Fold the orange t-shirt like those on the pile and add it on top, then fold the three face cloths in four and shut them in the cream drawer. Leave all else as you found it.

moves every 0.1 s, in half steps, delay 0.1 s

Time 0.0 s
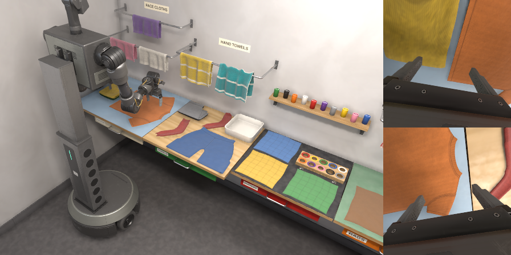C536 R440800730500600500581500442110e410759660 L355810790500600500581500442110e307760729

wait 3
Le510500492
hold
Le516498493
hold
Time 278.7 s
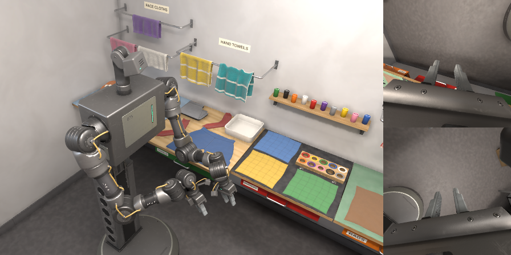C536 R525798480541590483549463421028e431773466 L559798495536592487437534570036e500772563

B579500501
B577500502
B575501502
B575501502
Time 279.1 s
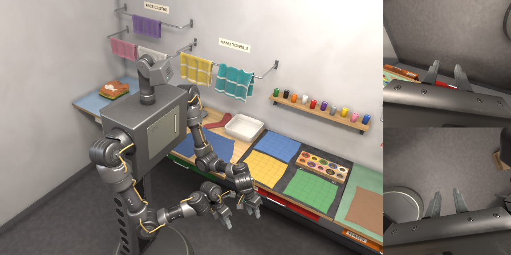C536 R552799462541590483549463422028e458773448 L586798477535593487437534569036e527772545

B572500500
B571500499
B567500500
B565500501
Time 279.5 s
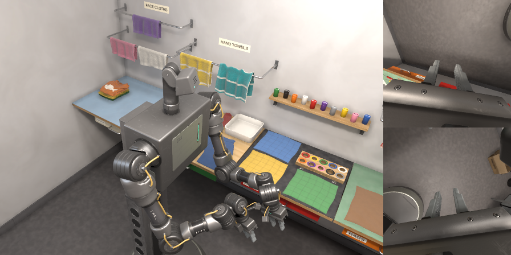C536 R577798446541590483550463422028e484773431 L611798461536593487436534569036e551772528

B560500501
B556500501
B553500501
B548500501
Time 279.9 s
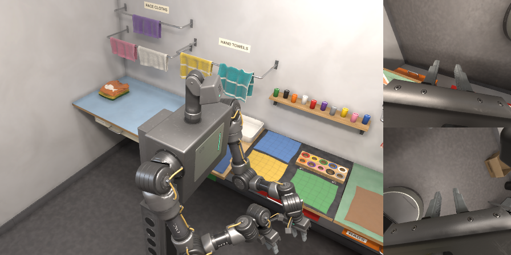C536 R597798432541590483550463422028e505773417 L632798448536593487436534569036e573772515

B543500501
B539500501
B534500501
B527500501
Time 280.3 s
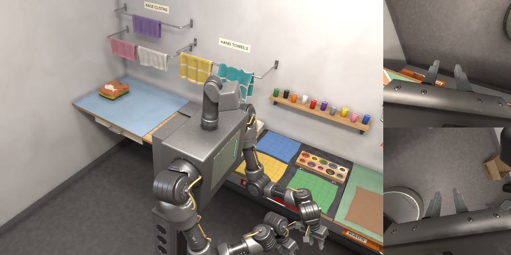C536 R612798423541590483550463422028e521773407 L646798438536593487436534569036e588772504

B522500500
B516500500
B510500500
hold
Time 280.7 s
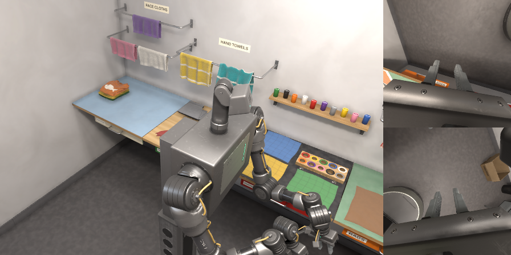C536 R619799418541590484550463422028e529773401 L654799434536593487436534569036e596772499

B502500504
B504500512
B508500524
R504502501 L504502501 B512501535
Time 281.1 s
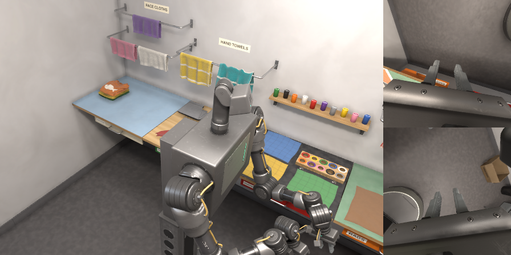C536 R621798420542590484552462423028e531773401 L655798436536592488435535567036e597772499

B515501545
L503502503 B518501553
B520501560
R500498502 B523502567
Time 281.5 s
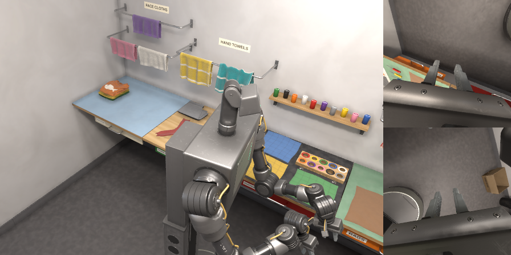C536 R634798431543590490562463431028e546773400 L666798452537593493426534558036e599772506

L500500502 B525502575
B527502578
B527502581
R500500502 B528502583
